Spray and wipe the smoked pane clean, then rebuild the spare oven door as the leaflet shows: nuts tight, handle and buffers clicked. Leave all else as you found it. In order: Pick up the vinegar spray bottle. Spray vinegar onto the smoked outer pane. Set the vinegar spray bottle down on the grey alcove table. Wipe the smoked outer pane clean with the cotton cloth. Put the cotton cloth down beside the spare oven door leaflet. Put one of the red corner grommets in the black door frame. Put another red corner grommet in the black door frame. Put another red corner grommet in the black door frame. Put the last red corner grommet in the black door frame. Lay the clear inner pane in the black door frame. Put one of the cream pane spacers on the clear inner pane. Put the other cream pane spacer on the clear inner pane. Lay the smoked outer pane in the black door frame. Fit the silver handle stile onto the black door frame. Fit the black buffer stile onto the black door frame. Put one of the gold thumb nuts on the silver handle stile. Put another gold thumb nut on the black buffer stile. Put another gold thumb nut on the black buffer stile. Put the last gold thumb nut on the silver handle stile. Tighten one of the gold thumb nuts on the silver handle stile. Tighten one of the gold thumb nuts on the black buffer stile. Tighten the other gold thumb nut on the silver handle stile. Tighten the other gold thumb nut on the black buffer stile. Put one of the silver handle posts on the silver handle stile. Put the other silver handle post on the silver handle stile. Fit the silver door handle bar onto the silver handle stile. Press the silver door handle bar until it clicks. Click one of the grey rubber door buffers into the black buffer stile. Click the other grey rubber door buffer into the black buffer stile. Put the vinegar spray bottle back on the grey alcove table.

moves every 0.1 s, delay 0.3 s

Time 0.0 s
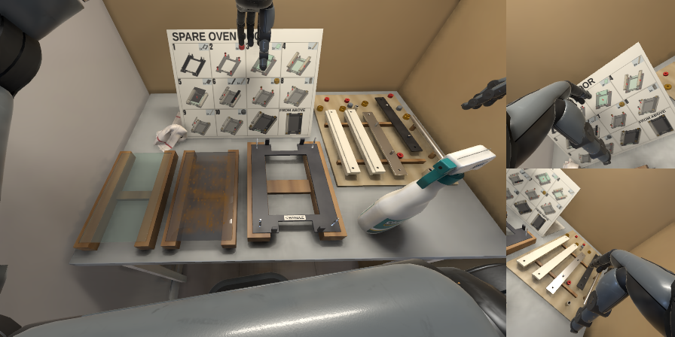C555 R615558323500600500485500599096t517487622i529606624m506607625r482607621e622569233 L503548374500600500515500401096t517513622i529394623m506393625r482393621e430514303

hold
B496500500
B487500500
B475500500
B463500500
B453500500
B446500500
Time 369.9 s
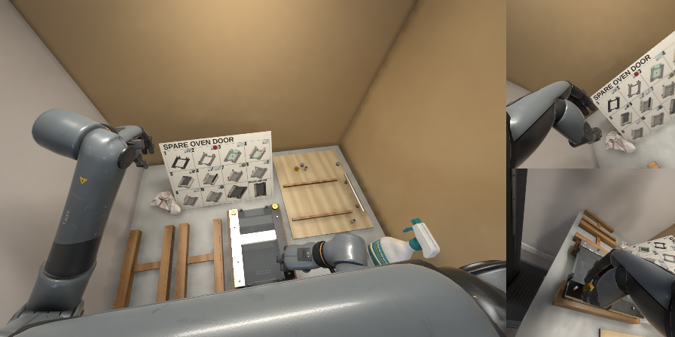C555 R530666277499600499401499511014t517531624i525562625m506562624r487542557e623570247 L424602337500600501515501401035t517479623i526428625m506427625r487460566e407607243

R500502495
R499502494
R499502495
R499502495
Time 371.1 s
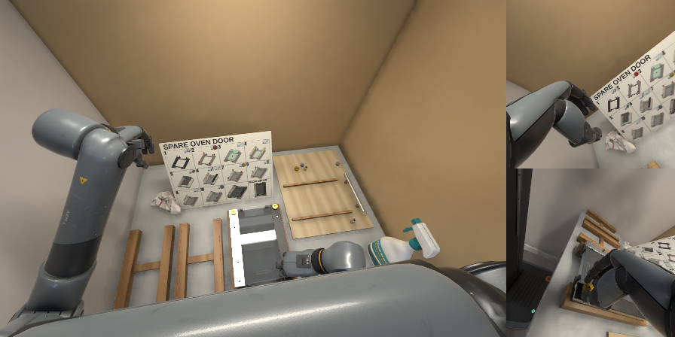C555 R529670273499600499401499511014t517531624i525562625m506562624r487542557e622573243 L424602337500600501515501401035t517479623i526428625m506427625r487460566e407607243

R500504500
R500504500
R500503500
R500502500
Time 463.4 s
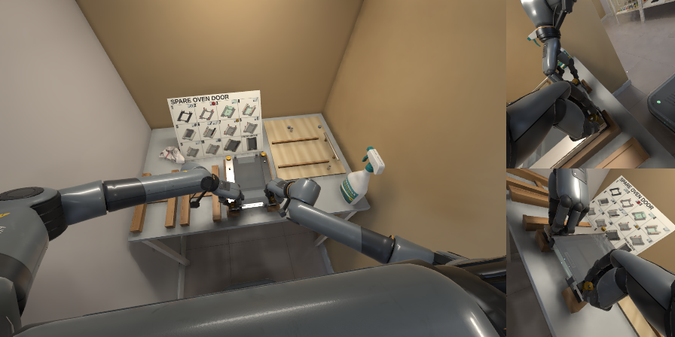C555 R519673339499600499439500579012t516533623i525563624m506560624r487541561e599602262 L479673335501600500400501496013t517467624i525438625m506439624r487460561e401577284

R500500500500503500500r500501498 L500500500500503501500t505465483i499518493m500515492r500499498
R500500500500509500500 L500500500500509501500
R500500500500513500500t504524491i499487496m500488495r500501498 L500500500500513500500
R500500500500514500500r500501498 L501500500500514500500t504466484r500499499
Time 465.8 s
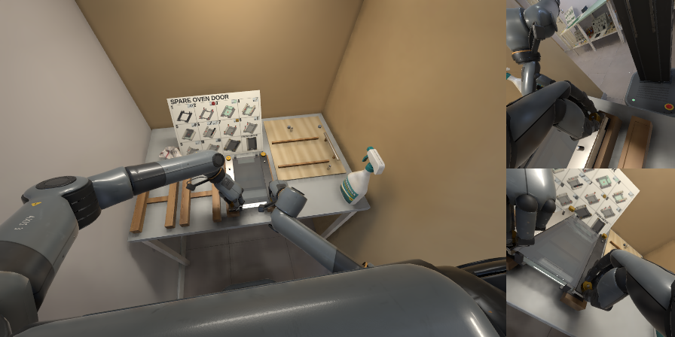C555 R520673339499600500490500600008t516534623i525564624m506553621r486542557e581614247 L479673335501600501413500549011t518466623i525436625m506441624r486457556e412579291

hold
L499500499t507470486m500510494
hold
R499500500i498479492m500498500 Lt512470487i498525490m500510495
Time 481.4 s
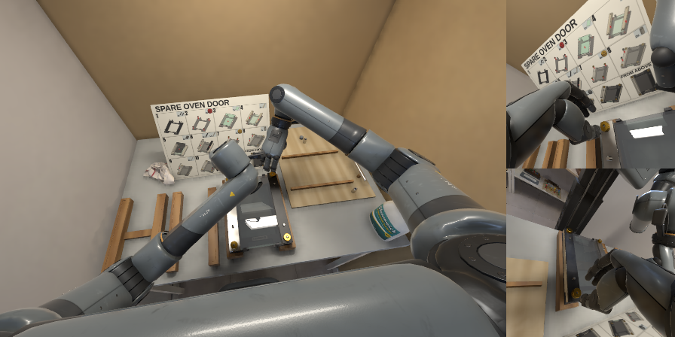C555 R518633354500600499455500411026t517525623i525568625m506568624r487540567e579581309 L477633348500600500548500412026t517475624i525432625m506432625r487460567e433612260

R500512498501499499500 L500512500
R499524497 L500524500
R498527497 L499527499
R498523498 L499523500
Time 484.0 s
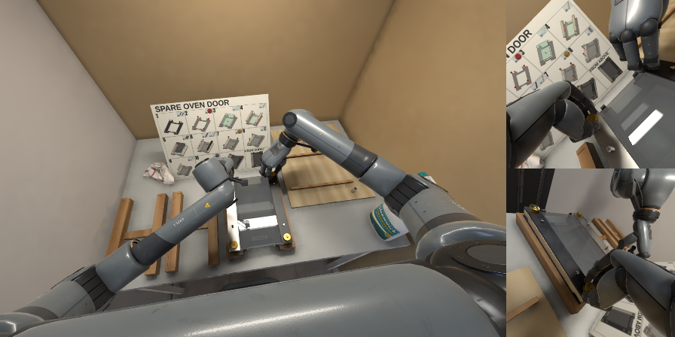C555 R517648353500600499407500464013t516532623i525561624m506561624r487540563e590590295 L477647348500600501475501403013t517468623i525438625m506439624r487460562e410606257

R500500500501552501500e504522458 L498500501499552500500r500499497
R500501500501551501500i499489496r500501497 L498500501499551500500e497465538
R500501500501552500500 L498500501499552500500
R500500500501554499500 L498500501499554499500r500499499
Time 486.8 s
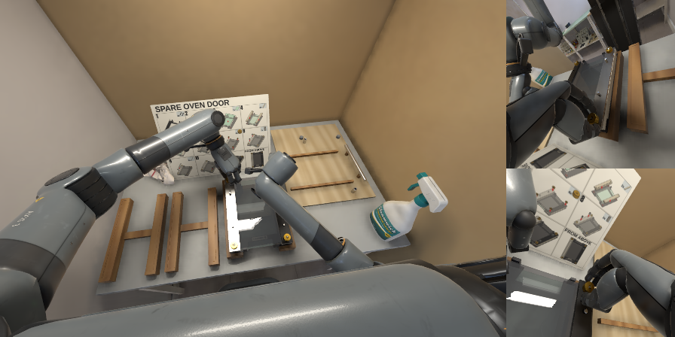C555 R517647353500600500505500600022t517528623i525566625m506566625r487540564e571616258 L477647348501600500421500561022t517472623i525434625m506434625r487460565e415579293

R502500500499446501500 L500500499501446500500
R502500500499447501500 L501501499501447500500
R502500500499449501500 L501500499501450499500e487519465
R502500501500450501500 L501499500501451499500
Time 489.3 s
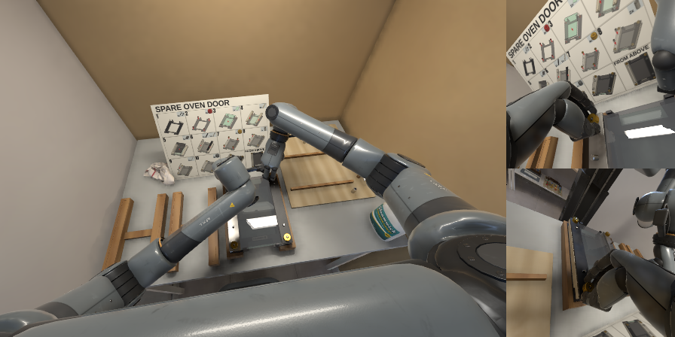C555 R517648353500600499456499410017t517529624i525563625m506562625r487540566e577583308 L477647348500600501548501412016t516470624i525437625m506439625r487460567e429612258

Rr500500497 Lt502484495i499509497m500506497
R500499500500506500500i499490497m500492497r500500497 L500499500500506500500r500500497
R499499500500517500500r500500497 L499499500500517500500r500500497
R499500500500530500500r500500497 L499500500500530500500t502485496e466491498
R500500500501544500500r500500497 L499500500500544500500r500500497
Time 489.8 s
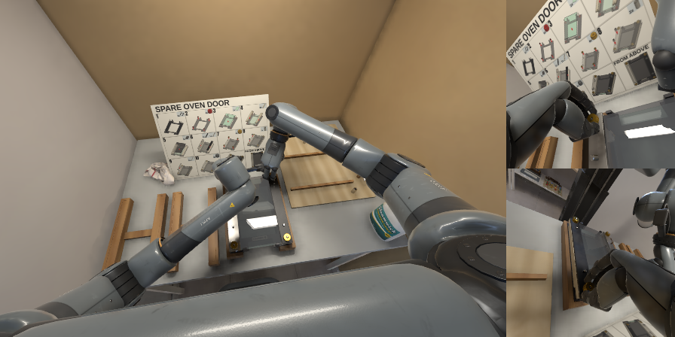C555 R517648353500600499455499411013t517532623i525561624m506561624r487540563e577584308 L477647348500600501547500411013t516469624i525438625m506439624r487460564e428612257

R500500500501552500500 L499500500500552500500t502482494i499510497m500506497
R500500500500553501500 L499500500500554499500t502480494i499511497m500507497r500499497
R500500500500553501500r500501498 L499500500500554499500t502480493i499512496
R500500500500553500500 L499500500500553499500m500508497r500499498
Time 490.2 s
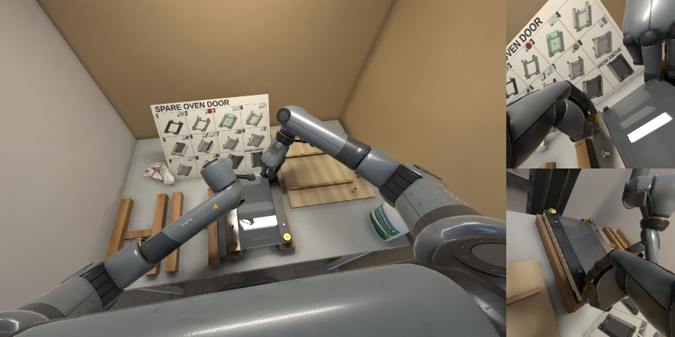C555 R517648353501600500415500447013t517532623i525562625m506561624r487540559e590588297 L477647348500600501496501400013t517469624i525438625m506440624r487460560e411606258

R500500500500551500500 L499500500499552500500r500499498
R500500500501550501500r500502499e500524461 L498500501499550500500
R500501500501550500500 L498500501499549500500
R500500500501550500500 L498500501499550500500
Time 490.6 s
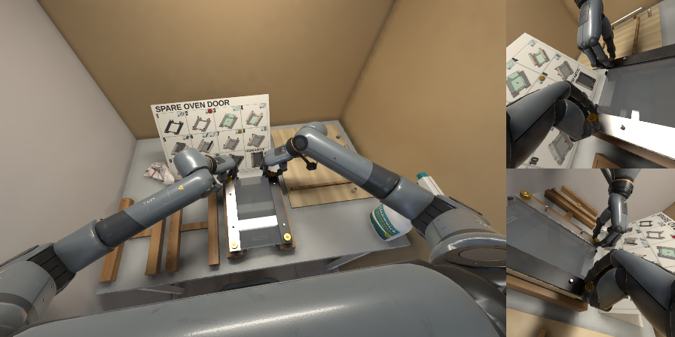C555 R517648353500600499403501524013t517532623i525562625m506561624r487541557e600593281 L477647348500600501425501434013t516468623i525438625m506439624r487459558e397588269

R500501500500551499500 L499500501499552499500
R500501501500553499500 L499500500499553499500
R500500501500552499500 L499500500499552500500
R500500500500542499500 L500500500499542501500
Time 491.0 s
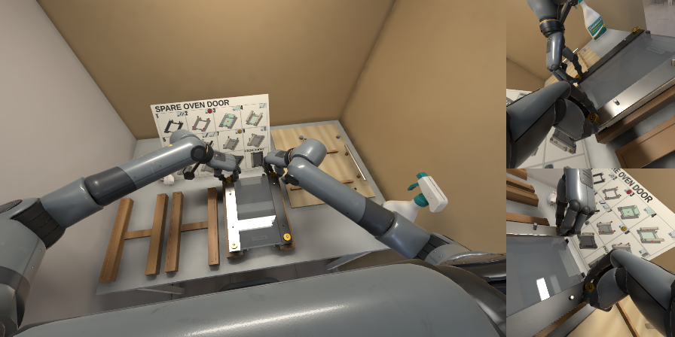C555 R517647353499600500446499584013t516532623i525562625m506561624r486543556e589608265 L477647348500600501400500504012t516467623i525437625m506440624r487458556e403579284

R500500500500529498500 L500500500499529501500
R500500500500515498500 L500499500500515500500
R500500500500505499500 L499499499500505500500t503487496i499510497m500505497r500499500
hold
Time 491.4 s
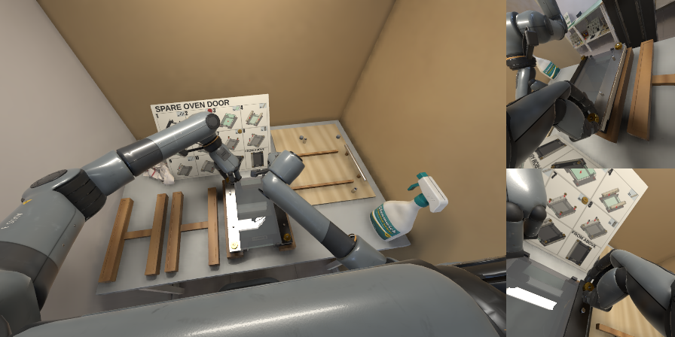C555 R517647353498600500511500599013t516532623i525562625m506561624r486543556e571616260 L477647348501600500425501566012t516467623i525437625m506439624r487458556e418576295

Lt503485496i499511497m500507497
L500500500500500500500t503483495i499512496m500508497
hold
hold
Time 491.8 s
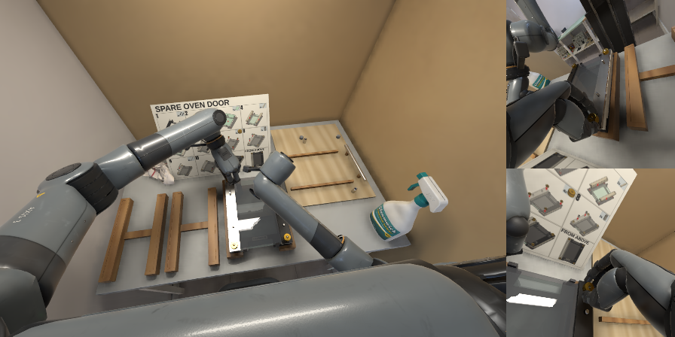C555 R517647353499600501520500598013t516531623i525561625m506561624r486543556e569616260 L477647348501600500431501573013t516468623i525438625m506439624r486457556e419576296

hold
L500500500500500500500
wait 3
Rt502515495i499491497m500494497 Lt503484495i499511497m500506498
Rt501507498i500496499m500497499 Lt501493498i500505499m500503499
Rt500499500i500501500m500501500 Lt500501500i500499500m500499500
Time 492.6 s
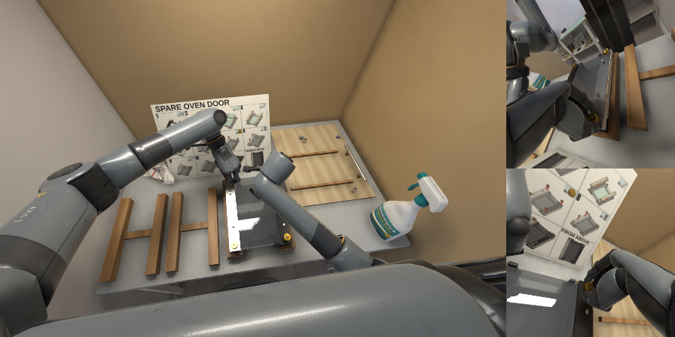C555 R517647353500600500520500598015t516530623i525562625m506561624r486543556e569616260 L477647348502600500432501573014t516469624i525437625m506439624r486457556e419576296

Rt500499500
Rt500499500i500502500m500502500 Lt500502500i500499500m500498500
Rt500498500i500502500m500502500 Lt500502500i500498500m500498500
Ri500502500m500502500 Lt500504500i500496500m500496500
Rt500498500 Lt500503500
Rt500499500i500502500m500502500r500499502 Lr500500501
Rm500502500r500498506 Li500500499r500501505
Rr500498507 Lr500503507
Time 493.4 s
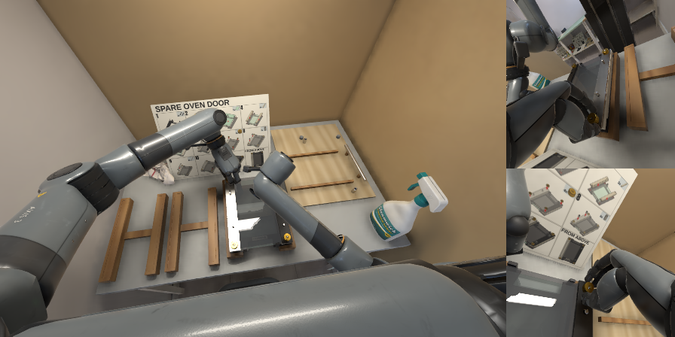C555 R517647353500600500520500598020t516528623i525565625m506564624r486543556e569616260 L477647348502600500432501573023t516473624i525433625m506434624r486457556e419576296

R500500499500492500500r500498506 L500499500500491501500t501500500r500502507
R500500500500481500500r500499505 L500500500500480501500r500501505
R500500500500467500500r500500503 L500500499500466500500i500501500r500500503
R500500499500454500500 L500500499501454500500r500500502
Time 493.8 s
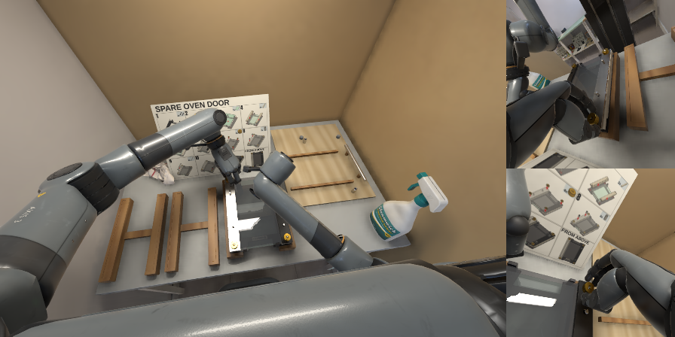C555 R517647353500600500515500599022t516527623i525566625m506566624r487540563e571616260 L477647348501600500428501569024t516473624i525433624m506434625r487460563e418576295

R501499499500448501500r500500501 L499500499501449500500e459505467
R502499499499447501500t500500501 L499500499500448500500
R502500500499449501500 L501500499500449499500e476516463
R501500501499450501500 L501500499501450499500e487528460
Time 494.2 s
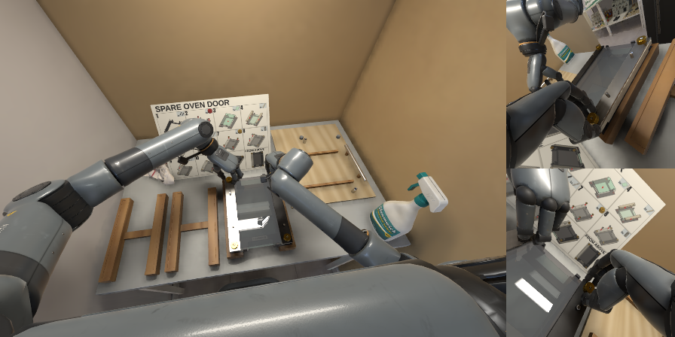C555 R517647353500600500454500589022t516527623i525567625m506566624r487540566e588608265 L477647348500600501401500513023t517473624i525434624m506434625r487460566e403579284

R501500501499450501500 L501499499501450499500
R501500501499450501500 L501499500501449499500e512539463
R501499501499449501500m500501501e485483539 L502500500501448500500
R500499501499446501500 L501500500501447501500
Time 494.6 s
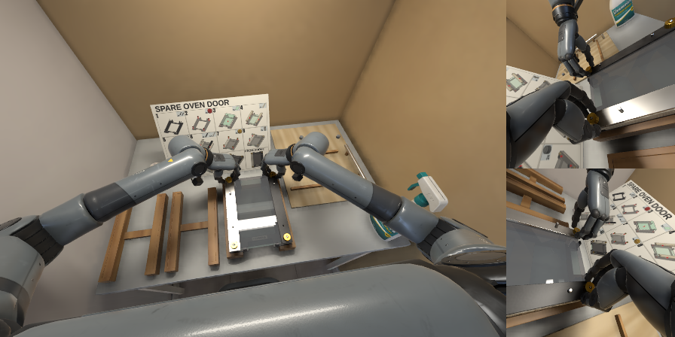C555 R517648353501600500405501531022t517527624i525567625m506566624r487540567e600592281 L477647348500600500419500441023t517473624i525434624m506434624r487460566e397589269

R499499501499445501500 L501500500501446501500
R500499501499445500500 L500500501501445501500
R500500500499450499500 L500500500501449501500
R499500500499460499500 L501500500501460501500e540512505
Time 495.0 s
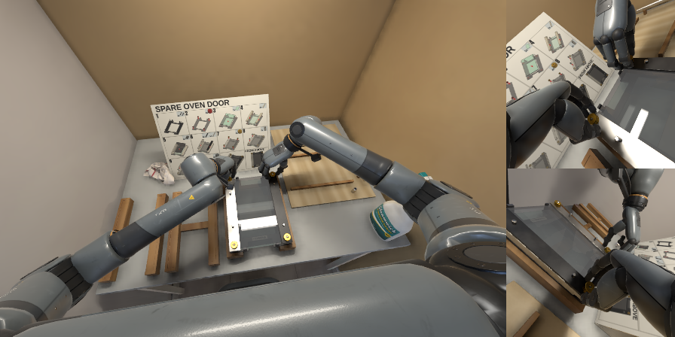C555 R517648353499600500411500454023t517527624i525567625m506567625r487540567e590586298 L477647348501600500486500401023t517473624i525434624m506434624r487460566e411606257

R499499500499473499500 L501500500500473501500
R500499500500487499500 L501500499500487501500
L500499499
R500500499
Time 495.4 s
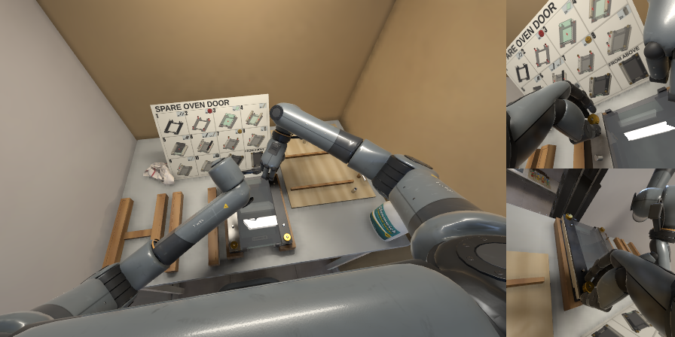C555 R517648353500600499453499412023t517527624i525567625m506567625r487540567e578583308 L477647348501600501545500411023t517473624i525434624m506434624r487460566e428613257

hold
hold
Rt500503500i500498500m500498500 Lt500498500i500501500m500501500
Rt500506500i499494500m500494500 Lt500495500i500504500m500505500
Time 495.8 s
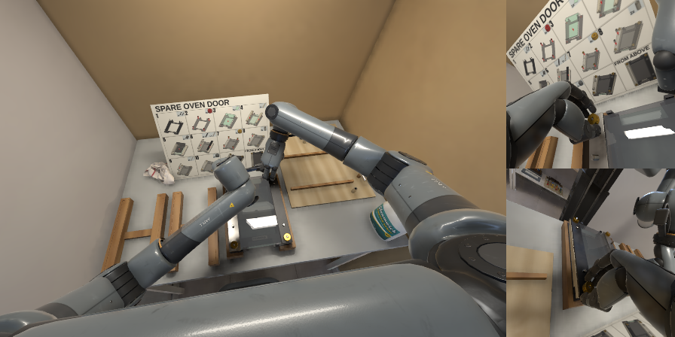C555 R517647353500600500456500410023t517527624i525567625m506567625r487540567e577582309 L477647348501600501548501412023t517473624i525434624m506434624r487460566e429613257

Rt500506500
Rt500506500m500494500 Lt500495500i500504500m500505500
Rt501504499i500497499m500498499 Lt500501500i500499500m500505500
Rt502512496i499494498m500495497r500501498 Lt500499500i500501500m500501500
Rt502519493i499490497m500492496r500500497 Lt500492498i500504499m500502499
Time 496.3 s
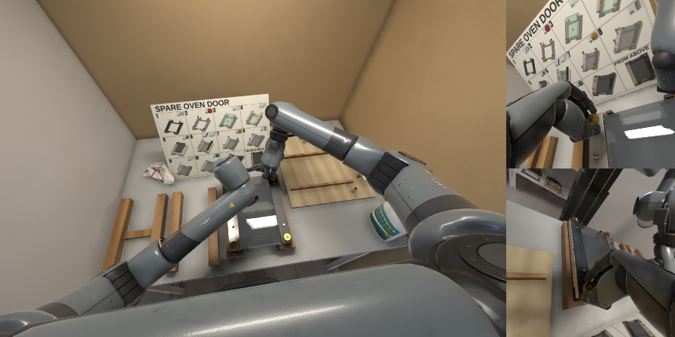C555 R517647353500600500456500410015t516531625i525563625m506562626r487540567e577582309 L477647348501600501548501412016t517470624i525436625m506438625r487460566e429613257

Rt502521492i499489496m500491495 Lt501484495i499507498m500505497r500500497
R500500499500501500500i499488496m500490496r500500497 Lt501486496
R500500499500509500500t503520493r500500497 L500500500500509500500t501485495r500500497
R500499499500520500500r500500497 L500500500500521500500t501486496m500505498r500500497
R500500499500535500500m500491496r500500497 L499500500500535500500t502485495i499507498r500500497
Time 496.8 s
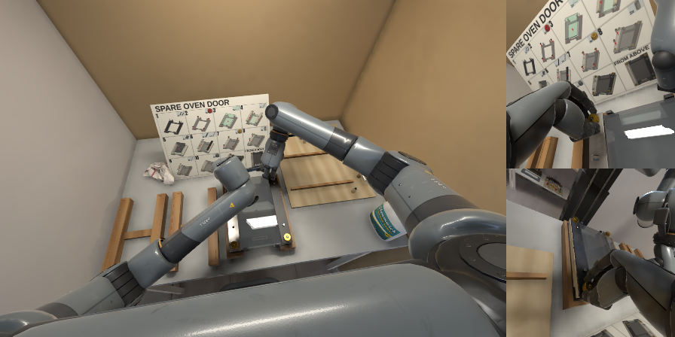C555 R517648353500600500455500411013t516533623i525562625m506561624r487540563e577582309 L477647348501600501548501412014t517469624i525437624m506440624r487459564e429613257

R500500499500547501500 L499500500500547500500t502483495m500507497r500500497e453482500
R500500499500553501500r500501497 L499500500500553500500t502481494i499508498r500500497
R500500499500554500500 L499500500500554500500i499509497m500508496
R500500499501554500500 L499500500500554499500r500499498
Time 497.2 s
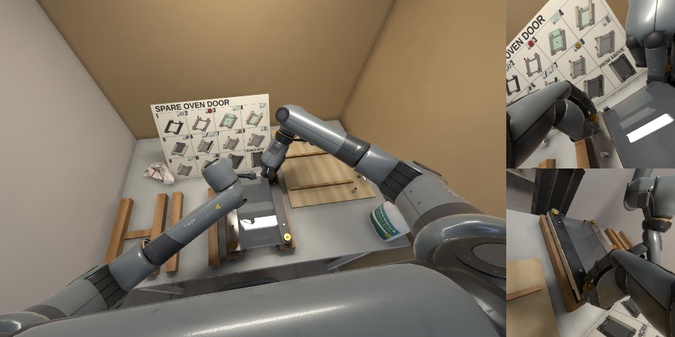C555 R517648353500600499418500442012t516532623i525562625m506561624r487540560e587586301 L477647348500600501500501400013t517468623i525438624m506440624r487459561e415608256

R500500499501553500500t504521493m500492497r500501499 L499500500500553499500r500499498
R499500499501551501500 L499501501499551499500
R499500499501549501500 L499501501499550500500
R499500499501549501500 L498500501500550500500m500508497r500499499
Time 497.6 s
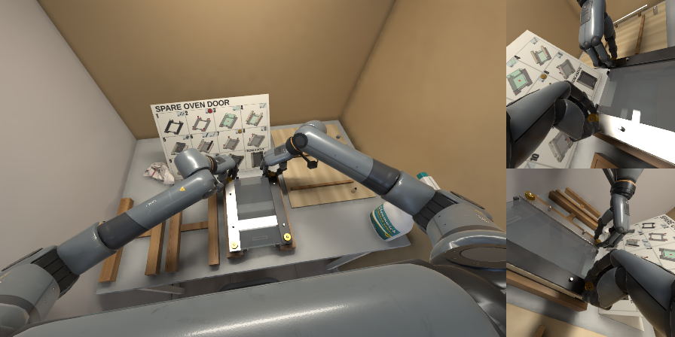C555 R517648353501600499402501520012t516532623i525562625m506560624r487541557e600590285 L477647348500600501427501431013t517468623i525438624m506440624r487459558e399592265

R498500500501551500500e468540462 L499500501499551499500
R498500500501552500500 L499500501499552499500
R498500500501554499500 L500500501499554500500
R498500501500549499500 L500500501499549500500
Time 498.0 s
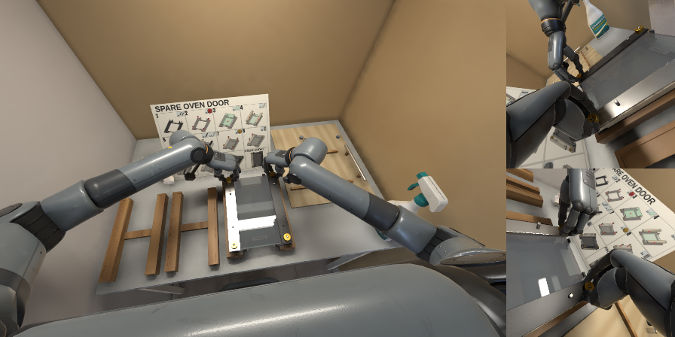C555 R517647353499600499442500582012t516533624i525562625m506561624r487542557e594603269 L477647348500600501400500500013t517468623i525437624m506440624r486458557e400580282

R499500501501539499500 L500500500499538500500
R499500500501526499500e475508500 L500500500500526500500
L500500500500512500500
R499500501500503500500
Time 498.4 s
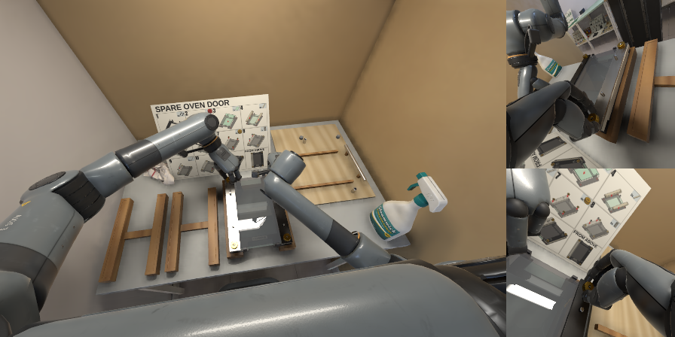C555 R517647353499600500510500600012t516532624i525562625m506560624r487542557e574615261 L477647348501600500424501565013t517467623i525437624m506439624r486458556e416577294

hold
hold
Rt502512497i499494498m500496498 Lt501490497i500506498m500505498
Rt500501500i500499500m500499500 Lt500499500i500501500m500501500
